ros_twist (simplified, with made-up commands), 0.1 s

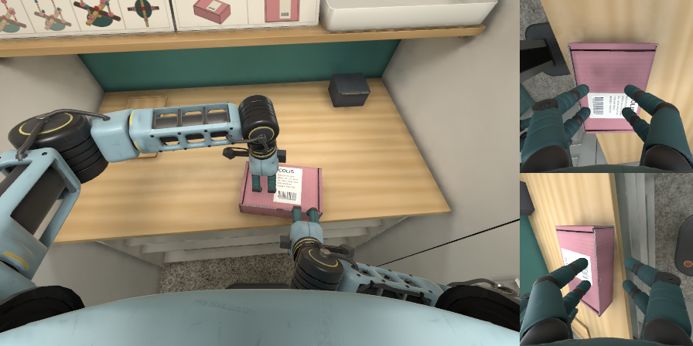R 291 -101 97, 61 -8 -79, -79 9 -61, 48, tips 19 -32 131, 19 32 131, -19 32 131, -19 -32 131. L 410 -21 126, 3 -10 -99, 99 -12 4, 47, tips 19 32 131, 19 -31 131, -19 -31 131, -19 31 131. Base. Head 0 60. Camera 120 0 647, 50 0 -86, 0 -100 0

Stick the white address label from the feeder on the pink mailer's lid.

right_twist: {linear: {x: 0.000, y: 0.000, z: 0.000}, angular: {x: 0.00, y: 0.00, z: 0.00}}
right_gripper: {position: 0.048}
right_thumb: {thumb_x: 0.000, thumb_y: 0.000, thumb_z: 0.000}
right_index: {index_x: 0.000, index_y: 0.000, index_z: 0.000}
right_middle: {middle_x: 0.000, middle_y: 0.000, middle_z: 0.000}
right_ring: {ring_x: 0.000, ring_y: 0.000, ring_z: 0.000}
left_twist: {linear: {x: 0.050, y: 0.166, z: 0.061}, angular: {x: -0.31, y: 0.07, z: 0.00}}
left_gripper: {position: 0.048}
left_thumb: {thumb_x: 0.000, thumb_y: 0.000, thumb_z: 0.000}
left_index: {index_x: 0.000, index_y: 0.000, index_z: 0.000}
left_middle: {middle_x: 0.000, middle_y: 0.000, middle_z: 0.000}
left_ring: {ring_x: 0.000, ring_y: 0.000, ring_z: 0.000}
cmd_vel: {linear: {x: 0.000, y: 0.000}, angular: {z: 0.00}}
head: {pan: 0.00, tilt: 0.00}
